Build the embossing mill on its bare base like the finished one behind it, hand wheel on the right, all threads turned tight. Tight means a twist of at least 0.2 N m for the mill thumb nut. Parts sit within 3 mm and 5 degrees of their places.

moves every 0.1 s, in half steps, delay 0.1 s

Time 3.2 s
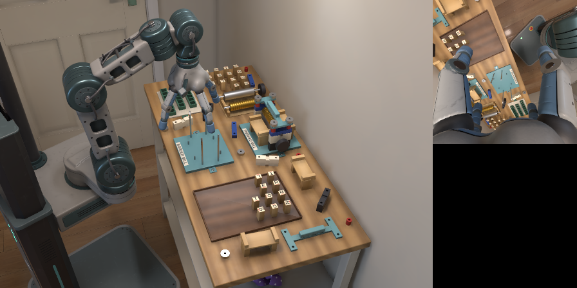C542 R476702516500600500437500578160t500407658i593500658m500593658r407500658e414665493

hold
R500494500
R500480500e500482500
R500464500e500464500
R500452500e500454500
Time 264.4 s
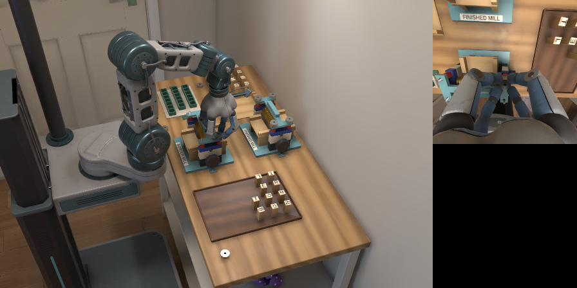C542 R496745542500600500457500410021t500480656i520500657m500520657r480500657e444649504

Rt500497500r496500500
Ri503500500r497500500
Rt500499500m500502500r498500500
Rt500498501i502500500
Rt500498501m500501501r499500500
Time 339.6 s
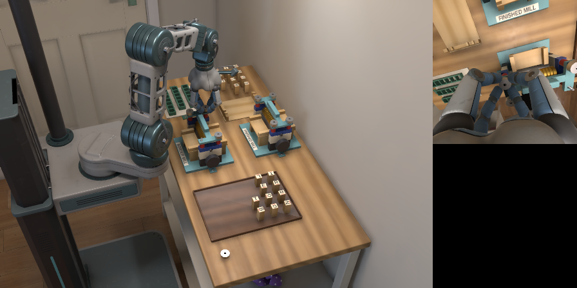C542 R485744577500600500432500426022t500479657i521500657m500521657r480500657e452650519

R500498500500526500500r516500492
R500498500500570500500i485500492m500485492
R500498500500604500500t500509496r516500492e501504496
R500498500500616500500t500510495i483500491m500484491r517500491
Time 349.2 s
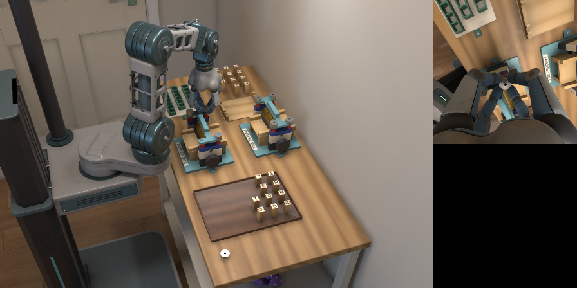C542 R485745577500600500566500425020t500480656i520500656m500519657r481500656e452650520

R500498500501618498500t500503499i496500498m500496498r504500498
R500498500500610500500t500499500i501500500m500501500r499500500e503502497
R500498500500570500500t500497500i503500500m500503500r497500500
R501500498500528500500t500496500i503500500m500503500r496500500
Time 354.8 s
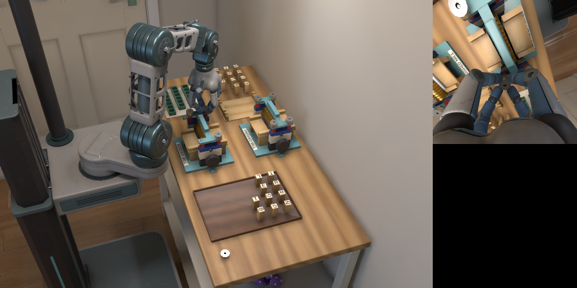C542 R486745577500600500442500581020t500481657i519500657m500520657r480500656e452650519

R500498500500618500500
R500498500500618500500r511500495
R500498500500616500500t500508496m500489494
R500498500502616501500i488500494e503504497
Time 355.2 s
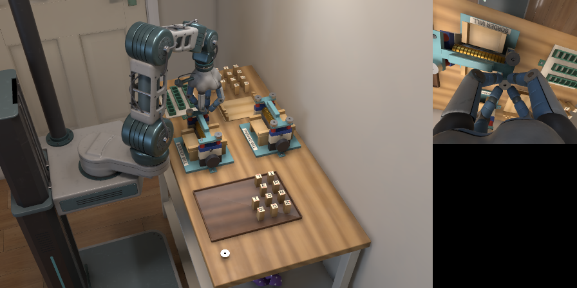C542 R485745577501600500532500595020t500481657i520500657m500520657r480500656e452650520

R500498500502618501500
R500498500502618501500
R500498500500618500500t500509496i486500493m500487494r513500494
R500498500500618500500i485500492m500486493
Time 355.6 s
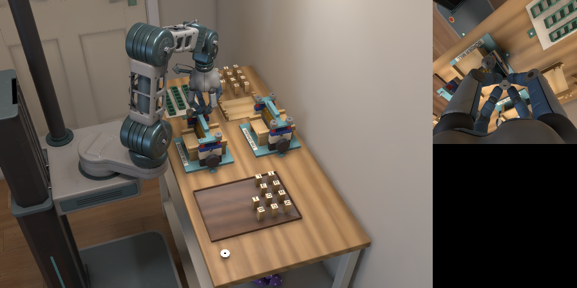C542 R485745577500600500592500540020t500481657i520500657m500520656r480500657e453650520

R500498500500618500500t500510495r514500493
R500498500500618500500
R500498500500616500500
R500498500500616500500
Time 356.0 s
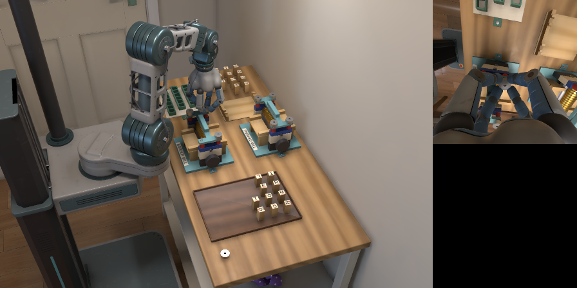C542 R485745577500600500591500458020t500481657i519500657m500520656r480500656e452650520

R500498500500618500500i484500492m500485493r515500493
R500498500501618498500
R498498499501618498500t500505498i492500497m500492497r508500497
R498498499500618500500t500501500i500500499m500501500r499500500e500502494
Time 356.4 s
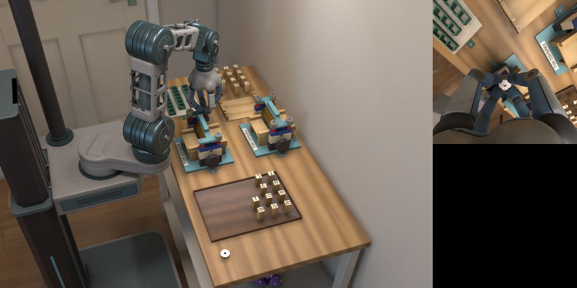C542 R486745577500600500540500408020t500481657i519500657m500520656r480500656e452650521

R500498500500592500500t500498500i502500500m500502500r498500500
R500498500500548500500t500496500i504500500m500504500r496500500
hold
hold
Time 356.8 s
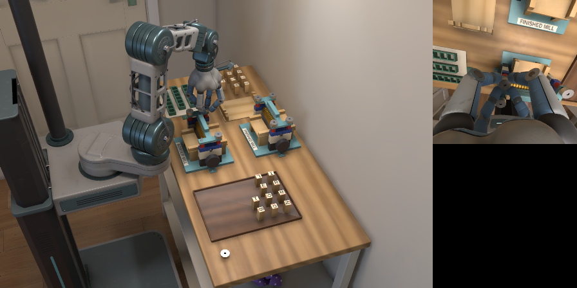C542 R485745577500600500468500405025t500478657i522500657m500523657r478500657e452650520

Rt500498500i502500500r498500500
R501500498500492500500t500498500i502500500m500501500
R500496500500452500500t500498500m500502500r498500500
R498494499500406500500
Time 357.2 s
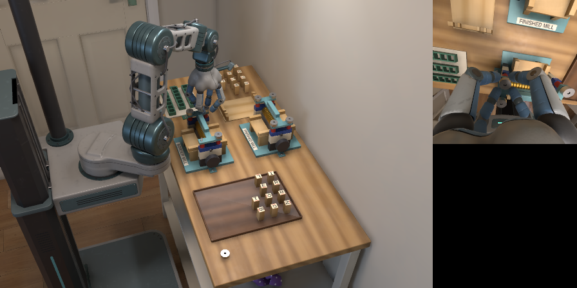C542 R485745577500600500468500405030t500476657i525500657m500525657r476500657e452650520

R498494499500382500500
R500496500500380500500
R500498500500380500500
R500498500500378500500
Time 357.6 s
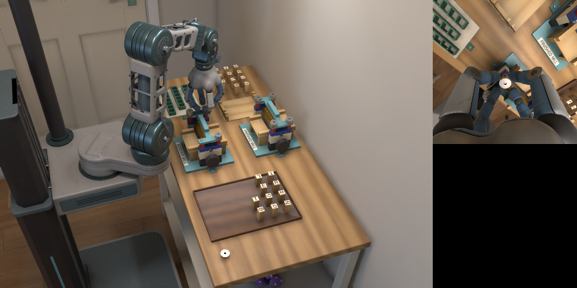C542 R485744577500600500532500405033t500474657i526500657m500526657r474500657e452650520

R500500500500378500500
R500500500500378500500
R500500500500378500500
R500500500500378500500
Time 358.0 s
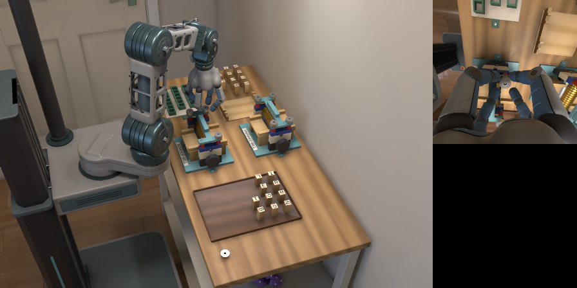C542 R485744577500600500596500473033t500474657i526500657m500526657r474500657e452650519

R500500500500380500500
R500500500498380499500
R500500500498378499500
R500500500500378500500
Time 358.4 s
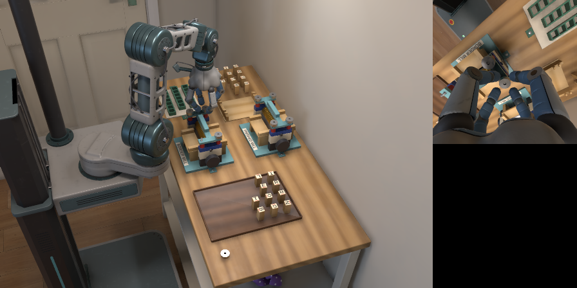C542 R485744577500600501588500547033t500474657i526500657m500526657r474500657e452650519

R500500500500378500500
R500500500500378500500
R500500500498378499500
R500500500498380499500
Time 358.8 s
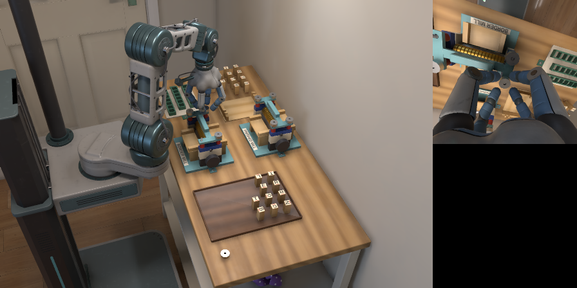C542 R485744577500600500510500599033t500474657i526500657m500526657r474500657e452650519

R500500500500380500500
R500500500500378500500
R502502501500378500500
R500504500500378500500
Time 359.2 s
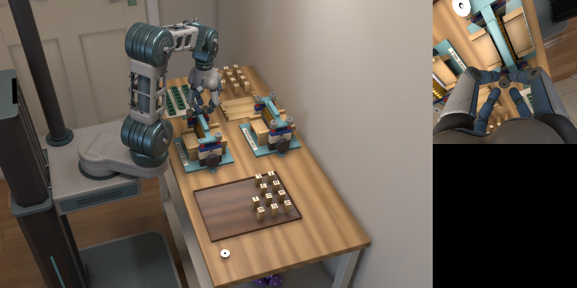C542 R485744577500600500431500572033t500474657i526500657m500526657r474500657e452650519

R500506500500380500500
R500506500500380500500t500504500i495500500m500496500r504500500
R500504500500378500500i496500500
R500500500500386500500t500504500i495500500m500496500
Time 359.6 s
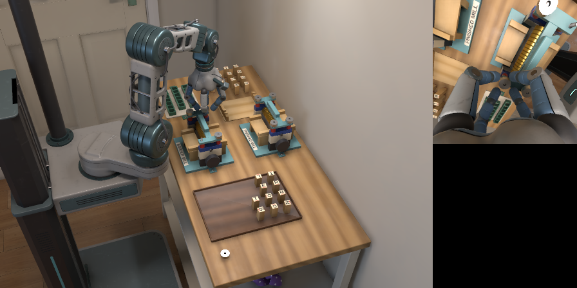C542 R485745577500600500400500495031t500475657i525500657m500526657r475500657e453650520

R500500500501426498500t500504500i495500500m500496500r504500500
R500500500t500504500m500496500
R498500499500496500500t500501501i501500500m500496501r504500501
Rt500506496i488500494m500490495r510500495
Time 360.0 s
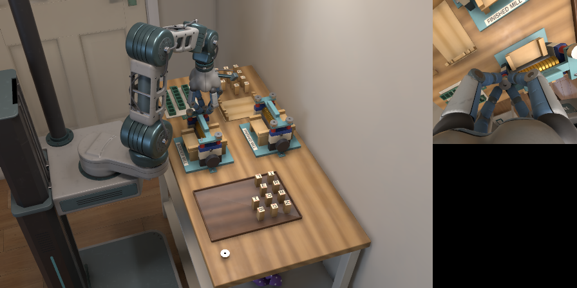C542 R486745577500600500417500444023t500479657i521500658m500521657r479500657e453650520

R500500500t500513493i479500489m500481490r518500490
R500500500500522500500t500511494i481500490m500485491r515500491
R500498500500564500500t500511494i481500490m500484491r516500491
R500498500500596500500t500512494i480500489m500483490r517500490e501504496
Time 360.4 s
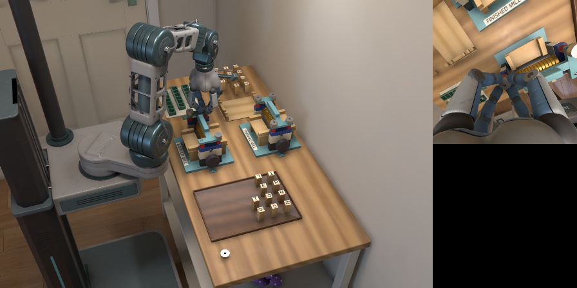C542 R485745577500600500415500448019t500481656i519500657m500519657r481500656e453650520

R500498500500606500500t500515492i476500486m500478487r522500487
R500498500501608498500t500517491i472500483m500475484r525500485
R500498500500608500500t500519489i470500481m500472482r528500482
R500498500500608500500
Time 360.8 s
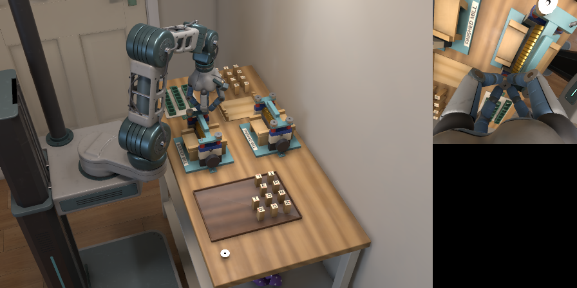C542 R485745577500600500401500516018t500481656i519500657m500518656r481500656e453651520

R500498500502608501500
R500498500500608500500
R500498500500608500500
R500498500500608500500
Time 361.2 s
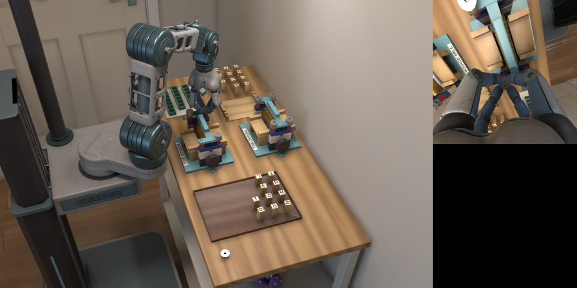C542 R485745577500600500441500581018t500481656i518500657m500518656r481500656e453651520

R500498500500608500500
R500498500500606500500
R498498499500606500500
R498498499500608500500
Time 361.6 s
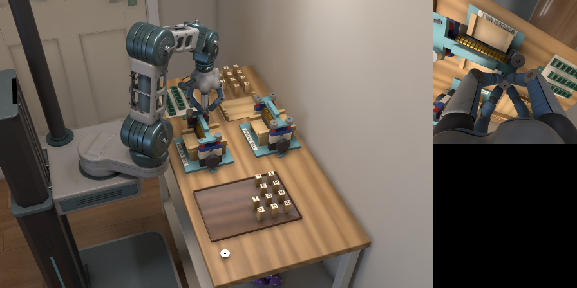C542 R486745577500600500513500599018t500481656i518500657m500518656r481500656e453650520

R500498500500608500500
R500498500500608500500
R498498499500608500500e501504496
R498498499500608500500
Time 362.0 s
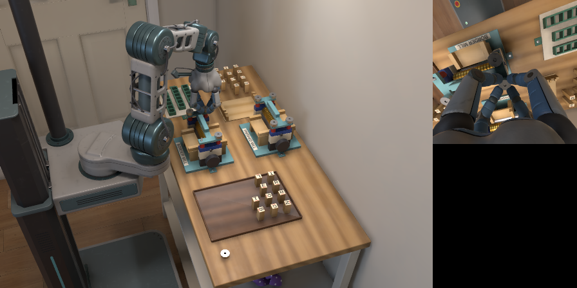C542 R486745577500600500578500562018t500481656i518500657m500518656r481500656e453650520

R498498499500608500500
R500498500500608500500
R500498500500606500500
R498498499500608500500
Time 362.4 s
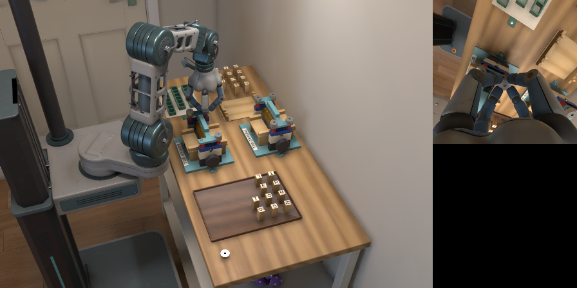C542 R486745577500600500599500490018t500481656i518500657m500518656r481500656e453650520

R498498499500608500500t500513494i477499487m501479488r521499488
R500498500500586500500t500514493i476499486m501478487r522499487
R500498500500546500500t500516491i472499483m501475484r525499484
Rt500519490i470499481m501472482r528499482
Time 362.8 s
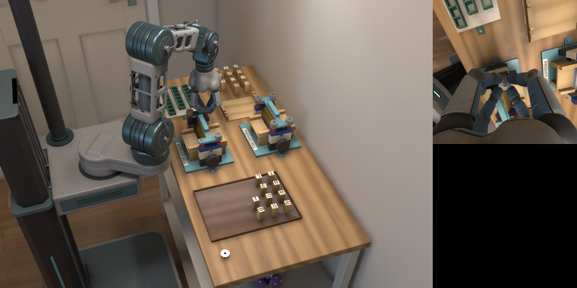C542 R486745577500600500569500428019t500481656i519500657m500519656r481500656e452650520

Ri470499481m501472482r528499482
Ri470499481m501472482r528499482
R498498499500508500500i470499481m501472482r528499482
R498498499500534500500t500518490i470499481m501472482r528499482
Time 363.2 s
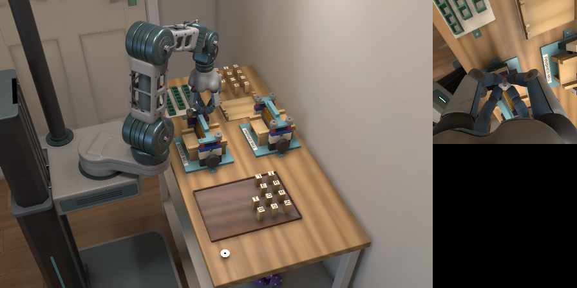C542 R486745577500600500565500424018t500481656i519500657m500519656r481500656e452650520

R500498500500558500500i470499480m501472482r528499482
R500498500500548500500i470499480m501472482r528499482
Ri470499481m501472482r528499482
Ri470499481m501472482r528499482
